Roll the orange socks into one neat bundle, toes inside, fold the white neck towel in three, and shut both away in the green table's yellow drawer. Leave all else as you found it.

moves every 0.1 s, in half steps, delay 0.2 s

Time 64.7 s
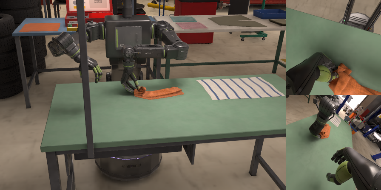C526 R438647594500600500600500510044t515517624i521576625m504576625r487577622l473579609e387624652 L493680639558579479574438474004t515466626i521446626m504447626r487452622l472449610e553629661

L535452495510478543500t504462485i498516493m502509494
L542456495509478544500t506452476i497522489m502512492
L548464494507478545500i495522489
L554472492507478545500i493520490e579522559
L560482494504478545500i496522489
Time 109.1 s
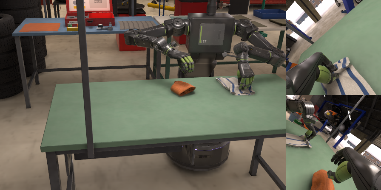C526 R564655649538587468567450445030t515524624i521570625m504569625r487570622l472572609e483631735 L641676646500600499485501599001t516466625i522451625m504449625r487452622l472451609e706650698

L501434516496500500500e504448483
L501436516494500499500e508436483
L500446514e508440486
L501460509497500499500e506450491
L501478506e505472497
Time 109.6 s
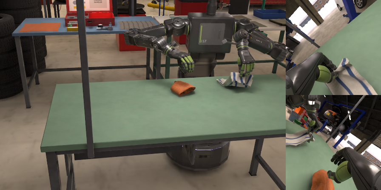C526 R564655649538587468567450445030t515524624i521570625m504569625r487570622l472572609e483630735 L640658650501600494485506599000t516464625i522448626m503449625r487453621l472451609e706638693

Le502490499
hold
hold
hold
hold
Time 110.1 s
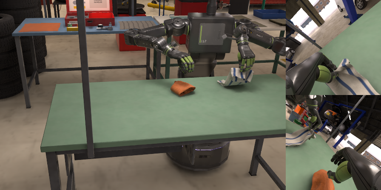C526 R564655649538587468567450445030t515524624i521570625m504569625r487570622l472572609e483631735 L640653651501600493485507599000t516464625i522448626m503449625r487453621l472451609e707631692

hold
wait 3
L501482509500504500500e504478500
L500460519498508501500e510454501
L498438532497512499500e518426503
Re500506500 L498426539497516499500e520406509
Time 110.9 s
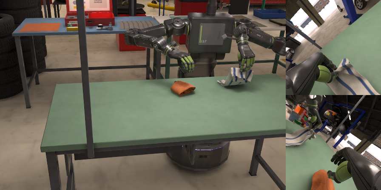C526 R564655649538587468567450445030t515524624i521570625m504569625r487570622l472572609e483630735 L640652652501600493486507599000t516464625i522448626m503449625r487453621l472451609e707630692

L496418543497520499500e523400519
L498420542497524499500e523426521
L499440536497534499500
L501460528498544501500
L502474522498548501500
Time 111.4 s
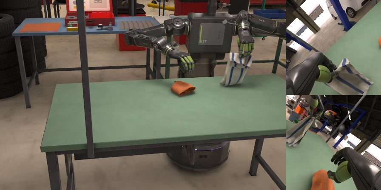C526 R564655649539587468567450445030t515524624i521570625m504569625r487570622l472572609e483631735 L638633661500599490502510599000t516464625i522448626m503449625r487453621l472451609e713608696

L500478523498548501500
L500482526499548503500
L500484523499548503500
L501488521498548501500
L501490521500550500500
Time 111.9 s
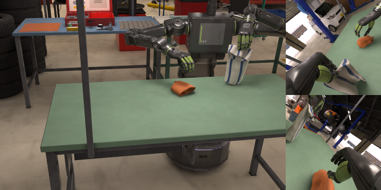C526 R564655649538587468567450445030t515524624i521570625m504569625r487570622l472572609e483631735 L638625668494599489543512589000t516463625i522448626m503449625r488453621l472451609e721610702

L500490519500550500500
L502490518498546501500
L502492515498538501500
L500494512500528500500
L500496507500514500500
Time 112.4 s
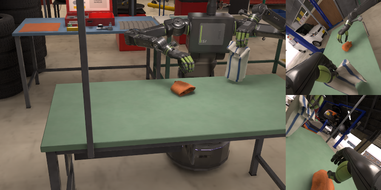C526 R564655649538587468567450445030t515524624i521570625m504569625r487570622l472572609e483631735 L637623673489599492578513561000t516463625i522448626m503449625r488453621l472451609e726615706

hold
hold
hold
hold
hold
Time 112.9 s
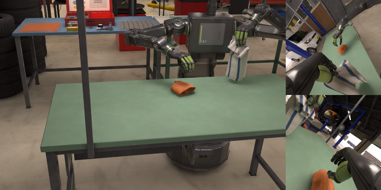C526 R564655649538587468567450445030t515524624i521570625m504569625r487570622l472572609e483631735 L637622674488599493585514551000t516463625i522448626m503449625r488453621l472451609e726616706

B500499499
B498494497
B496486493
B494477488
B491468483
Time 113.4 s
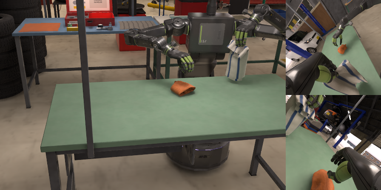C526 R564655649538587468567450445030t515524624i521570625m504569625r487570622l472572609e482631736 L636622674488599493585514551000t516463625i522448626m503449625r488453621l472451609e725616706

B488460478
B487454475
R498498504 B485449472
B483444470
B482440467
